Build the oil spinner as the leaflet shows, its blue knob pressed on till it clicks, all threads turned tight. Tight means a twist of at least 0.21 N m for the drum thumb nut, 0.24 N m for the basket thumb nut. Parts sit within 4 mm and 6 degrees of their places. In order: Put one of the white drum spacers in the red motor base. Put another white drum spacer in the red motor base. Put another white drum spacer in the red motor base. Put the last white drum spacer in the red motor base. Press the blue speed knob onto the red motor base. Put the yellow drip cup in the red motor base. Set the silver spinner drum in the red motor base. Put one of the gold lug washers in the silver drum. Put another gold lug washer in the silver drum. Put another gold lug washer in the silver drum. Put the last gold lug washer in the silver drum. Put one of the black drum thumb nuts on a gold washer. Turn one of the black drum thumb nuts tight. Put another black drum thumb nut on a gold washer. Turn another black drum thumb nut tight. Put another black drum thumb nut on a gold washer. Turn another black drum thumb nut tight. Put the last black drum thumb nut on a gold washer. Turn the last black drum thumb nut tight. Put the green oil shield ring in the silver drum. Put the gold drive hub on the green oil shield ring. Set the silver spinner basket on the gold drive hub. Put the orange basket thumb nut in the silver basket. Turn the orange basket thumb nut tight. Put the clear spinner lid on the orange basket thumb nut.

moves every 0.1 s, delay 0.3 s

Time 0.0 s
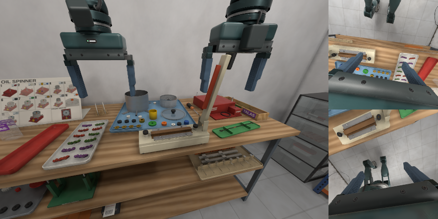C525 R536520318500600500599500510110e592488272 L463524319500600500401500490110e415483262 E494525

hold
E510500
E536500
E568500
E593500
E600500
E586500
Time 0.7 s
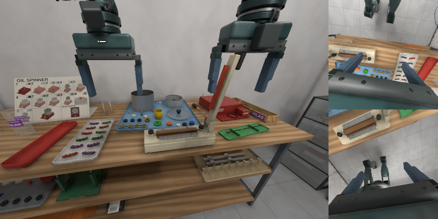C525 R547520313500600500600500497110e596488260 L475524322500600500400500502110e420483273 E501525

E555500
hold
hold
hold
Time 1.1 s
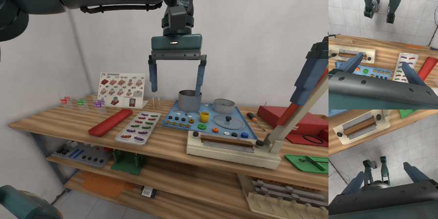C525 R573520290500600500593500463110e601488223 L509524325500600500407500537110e440483297 E522525

hold
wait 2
L493513504498497501460
L486528509495493502460e487512516
L480541514493489502460e482520523
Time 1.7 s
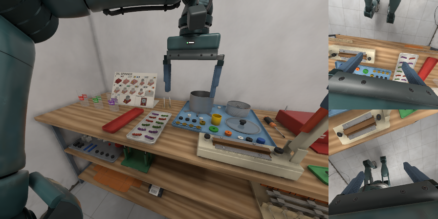C525 R577520286500600500590500457110e601488217 L515524324500600500410500543110e445483300 E525525

L476547516492488502460e480521522
L475548516491488502460
L478544514492488502460e482526522
L483536511494490502461
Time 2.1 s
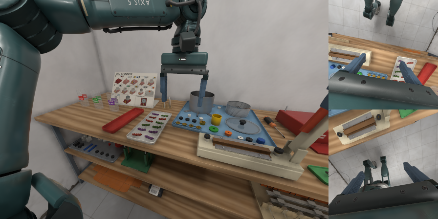C525 R577520286500600500590500457110e601488217 L508537328498600492405500531086e437490309 E525525

L488524508496494501500
L494511504498497501500
hold
L500500500
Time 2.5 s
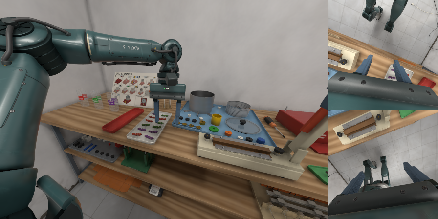C525 R577520286500600500590500457110e601488217 L500553333497598481401500517054e432498315 E525525

hold
hold
R500495500e500495500 L500495500e500495500
R500487500e500487500 L500487500e500487500
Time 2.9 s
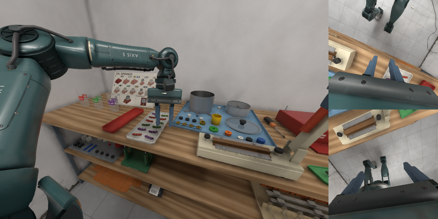C525 R577520286500600500590500457110e601488217 L498556335497598480401500514033e431500316 E525525

R500479500e500481500 L500479500e500481500
R500476500e499479501 L500475500e501479500
R500476500e499479501 L500476500e501479499
R500479500e499480500 L500479500e500480500
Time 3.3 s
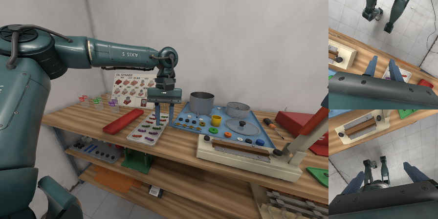C525 R577520286500600501590500457110e600488217 L498556335497598480401500514033e431499316 E525525

R500483500e500481500 L500483500e500481501
R500489500e502483499 L500489500e500483501
R500496500
hold
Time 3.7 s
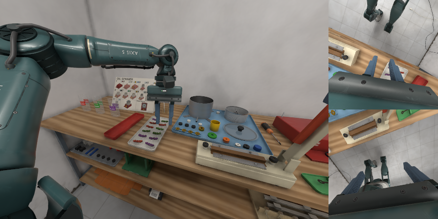C525 R577519286500600501590500457110e600487218 L498555335497598480401500514033e431499316 E525525

hold
hold
hold
B502499498
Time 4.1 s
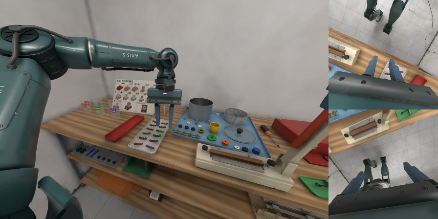C525 R577520286500600500590500457110e601488217 L498557335497598480401500514033e431499316 E525525

B509497489
B520493475
B531489460
B541484448
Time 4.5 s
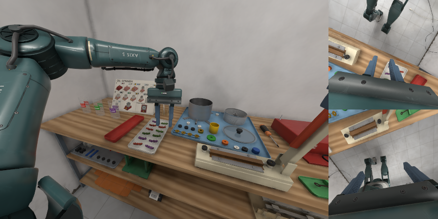C525 R577520286500600501590500457110e601488218 L498556335497598480401500514033e430499316 E525525

B548481439
B552479433
L501500500 B554478430
B554478431
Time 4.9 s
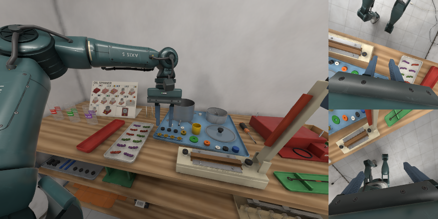C525 R577520286500600501590500457110e599488218 L498556335497598480401500514033e427499312 E525525

B552479433
B545482441
B539485450
B529490463
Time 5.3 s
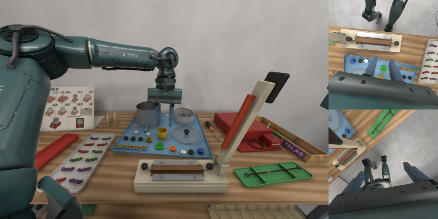C526 R577520286500600500590500457110e600488217 L498556334497598479401500514033e431499315 E525525

B518494477
B507497491
hold
hold
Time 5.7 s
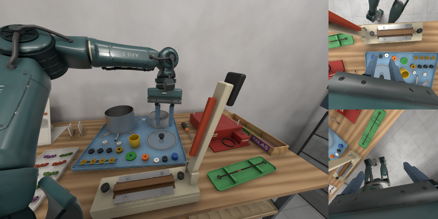C526 R577520286500600500590500457110e600488217 L498556334497598479401499514033e431499316 E525525

hold
hold
hold
hold
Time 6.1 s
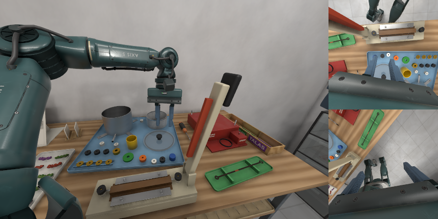C525 R577520286500600501590500457110e601488217 L498556335497598480401500514033e431499316 E525525

L494512504498497500500e494513508
L488524508495494500500e488522513
L483535513493490500500e486525513
L481540514493488500500e483531514
L479545515492485500500e480537513
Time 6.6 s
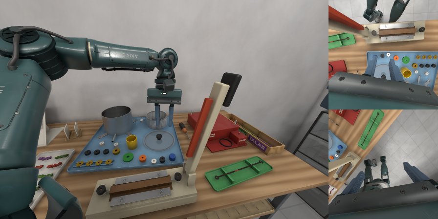C525 R577520286500600501590500457110e600488218 L497558335497598479401500512033e430501317 E525525

L479546515491483500500e481537510
L482545513493485500500
L487541509495489499500
L493533503498494499500
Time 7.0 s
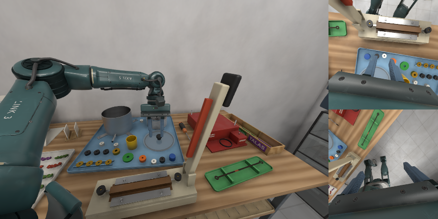C525 R577520286500600501590500457110e601488217 L488578342503594466400500491033e420519324 E525525

L498523500500498500500e496516503
L500512499e497512502
hold
hold
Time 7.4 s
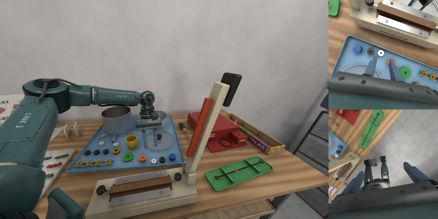C525 R577520286500600500590500457110e601488217 L483594345509591460403500477033e417528326 E525525

hold
hold
L503510497
L507520494
L507524492499500500500
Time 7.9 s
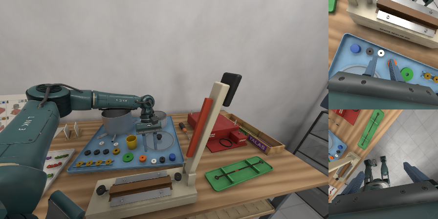C525 R577520286500600500590500457110e601488217 L483596345509591461403500477033e417529326 E525525

L505522492
L503517493
L502512495
L501508497
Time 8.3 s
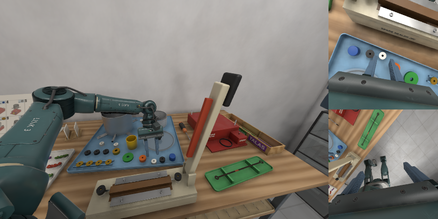C525 R577520286500600500590500457110e600488217 L486604342509591460403500477033e419533328 E525525

L500505498500499500467
hold
L500500500500500500500
hold
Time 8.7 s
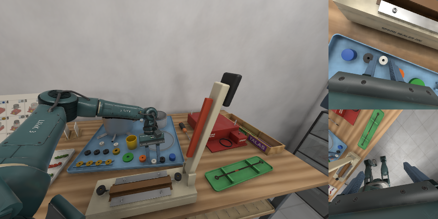C525 R577520286500600500590500457110e601488217 L487609340510591460403500476033e419535328 E525525

L501497500
L502484501500498500500
L507470503500495500500e500485497
L520459510500485500500
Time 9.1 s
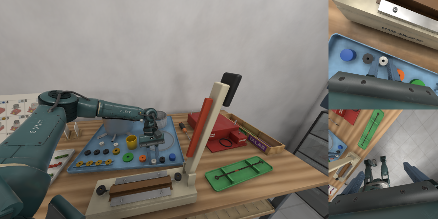C525 R577520286500600500590500457110e601488217 L487610340510591460403500476023e419535328 E525525

L533454516500475500500
L539453520500470500500
L541454521500469500500e520477499
L542456522500468500500
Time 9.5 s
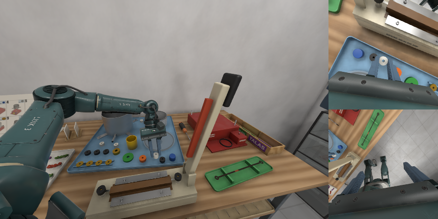C525 R577520286500600500590500457110e601488217 L491598342514591462406500465023e420530327 E525525

L542459523500467500500
L544465524501466499500
L544473525501467500500
L544482526500467500500e538484497
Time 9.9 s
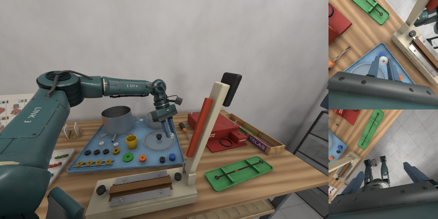C525 R577520286500600500590500457110e601488217 L509577351530591472433499426023e429520327 E525525

L546490527500466500500e542488496
L546499527501467500500e546494496
L546507527501467500500
L544512527501468500500e550512497
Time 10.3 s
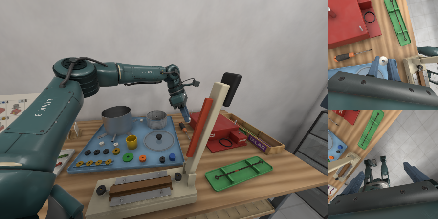C525 R577520286500600500590500457110e600488217 L529565362540591490478499403023e444512327 E525525

L539516524501472500500
L525521516500481500500
L512523508500490500500
L503516503
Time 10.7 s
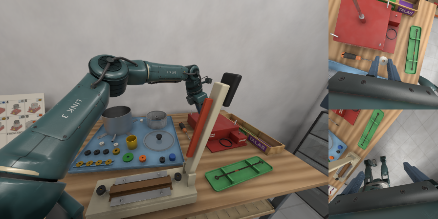C525 R577520286500600500590500457110e600488217 L549566374539591511527500404023e466513325 E525525

L500506501
hold
hold
hold
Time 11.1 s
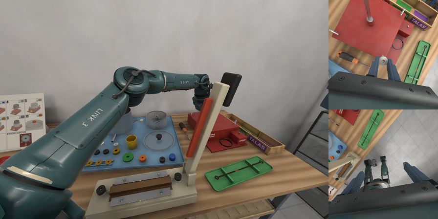C525 R577520286500600500590500457110e601488217 L556574378537591518545499411023e475519324 E525525

hold
hold
L499501499
hold
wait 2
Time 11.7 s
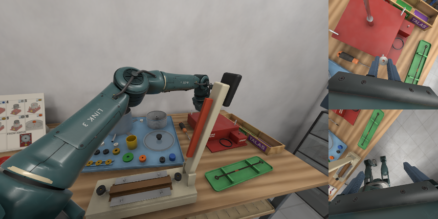C525 R577520286500600500590500457110e600488217 L556575378537591518545499410023e475519324 E525525

L506505503
L511510506
L510512505
L505511503
L502509501
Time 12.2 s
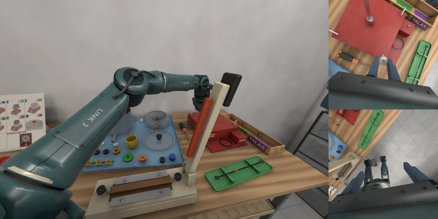C525 R577520286500600500590500457110e601488217 L558576379536591517545499410023e479522324 E525525

L501509500
L500508500
L499508500
hold
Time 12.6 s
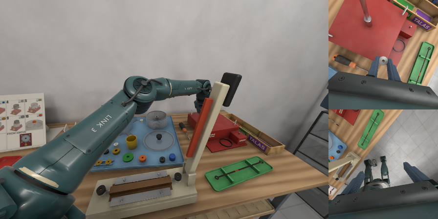C525 R577520286500600500590500457110e601488217 L560580380537591518545499410023e480525324 E525525

hold
hold
hold
L500508500
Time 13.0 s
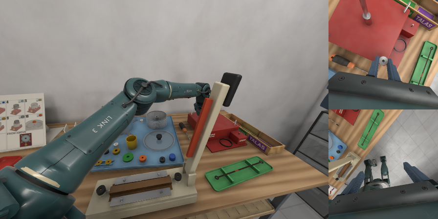C525 R577520286500600500590500457110e601488217 L560583380537591518545500410023e480526325 E525525

L501516500
L500518500
L500514500501500500513
L500508501
L500502500500500500500
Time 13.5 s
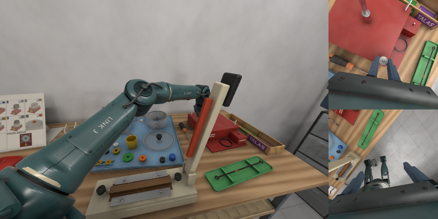C525 R577520286500600500590500457110e601488217 L560587380537591518545499410023e480527325 E525525

L500500500
L500497500
L500484500
L498468500500499500504
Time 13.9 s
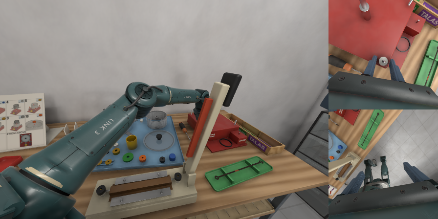C525 R577520286500600500590500457110e601488217 L560591380537591518545500411036e480529326 E525525

L488456499501494499500
L478449499502488499500e472465498
L470445499502485499500
L466446498502483499500
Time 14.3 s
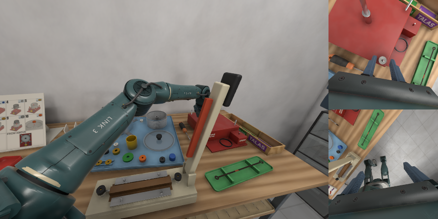C525 R577520286500600500590500457110e600488217 L559581380537591519546500411040e477522325 E525525

L464447498503482499500e468467488
L465447498503482499500e471472487
L465447499502482498500
L465447498502482498500e478478485
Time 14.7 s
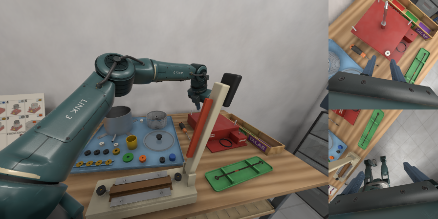C525 R577520286500600500590500457110e601488217 L545557379532589531566502425040e462506321 E525525

L464447498503481499500e482481485
L464447498503481499500e487481483
L464447498502482499500e491481482
L463446497502482499500e493486486
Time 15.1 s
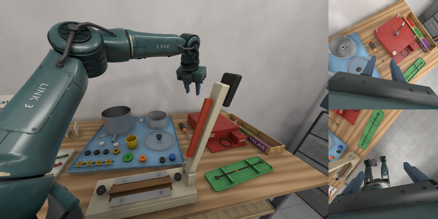C525 R577520286500600500590500457110e601488217 L531536379526587542582503443040e454497316 E525525

L463447497503482499500e496488487
L461450498503481499500
L455457496503477499500e496490488
L449468495504474500500e488492490
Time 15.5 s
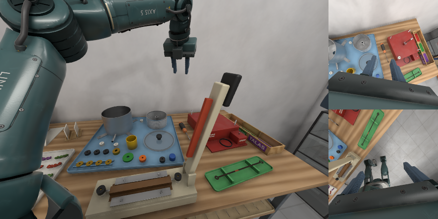C525 R577520286500600500590500457110e601488217 L513509378513585552596502472040e448488308 E525525

L445494496504473501500e473496492
L444520495504473502500e461503498
L451539496504476502500e457511503
L460549496503480502500e461517508
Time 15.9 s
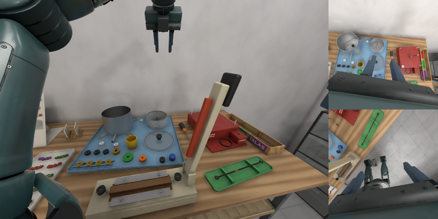C525 R577520286500600500590500457110e600488217 L495493376497582557600502503040e445485304 E525525

L465554496502482502500
L466556495502483503500e471521510
L466555495502483503500e474524512
L466555495502483502500
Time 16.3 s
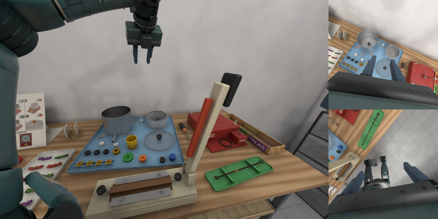C525 R577520286500600500590500457110e601488217 L472511374472578557591503541040e424491305 E525525

L467554495502483502500
L467555495502483502500
L467554495502483502500
L467554494502483502500
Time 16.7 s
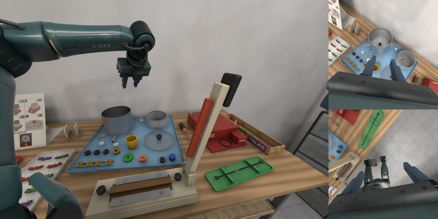C525 R577520286500600500590500457110e601488217 L458532372457575551579503561040e416499309 E525525

L467554494502484502500e487528509
L467554494502484503500e487531509
L467554494503483503500e487534509
L468554494503483502500e488536508
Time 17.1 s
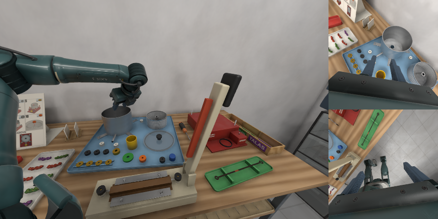C525 R577520286500600500590500457110e601488217 L443557370443571541561503579040e409509312 E525525

L471551495502486502500e490534506
L475547496501489501500e492531504
L483539498501493501500e495523503
L491528500e499515503
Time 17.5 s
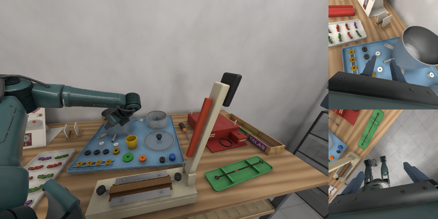C525 R577520286500600500590500457110e601488217 L427583367431567526536501593040e402527317 E525525

L497514501e499508501
hold
hold
hold
